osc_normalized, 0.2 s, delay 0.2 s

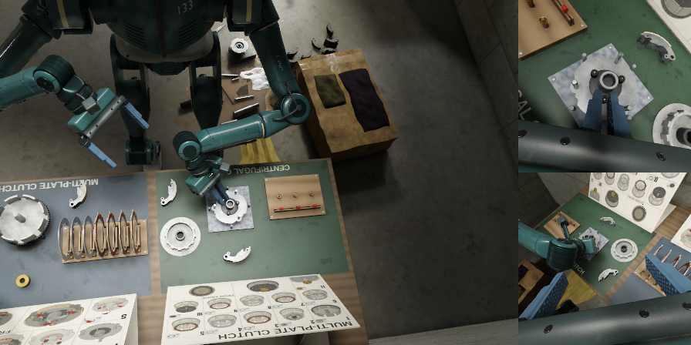R 418 -95 1108, 47 58 -67, 78 -62 1, 110. L 494 129 867, 46 43 -77, 69 -72 1, 9. Base. Camera 870 35 2036, -35 17 -92, 13 98 13

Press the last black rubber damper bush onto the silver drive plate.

[0.000, 0.000, 0.000, 0.000, 0.000, 0.000, -1.00, -0.002, 0.000, -0.019, 0.000, 0.000, 0.000, 1.00, 0.000, 0.000, 0.000]
